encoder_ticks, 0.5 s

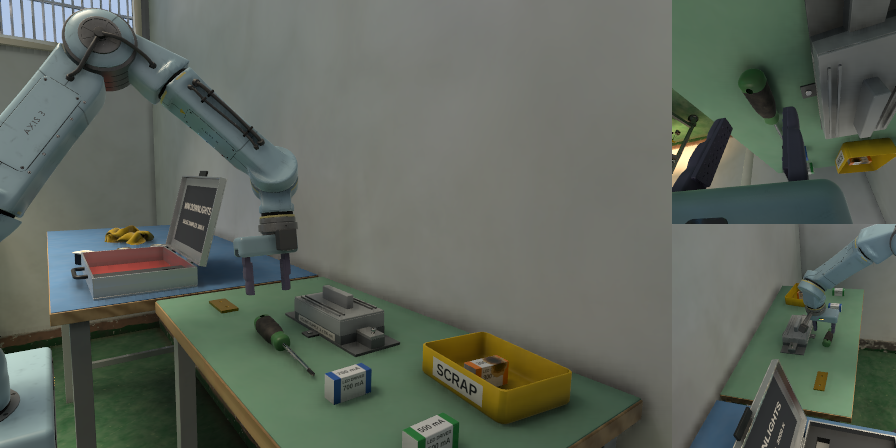R joints -18 28 -30 108 -8 53 67, 528 -71 85, 0 -17 -99, 100 -7 1, 54. Torso joints 430. Base. Camera 192 -733 278, 56 82 -12, 83 -56 1
1844,2371,1703,3281,1956,2648,2809,54,430,0,0,2048

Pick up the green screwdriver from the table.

1799,2394,1668,3298,1922,2614,2866,51,430,0,0,2048
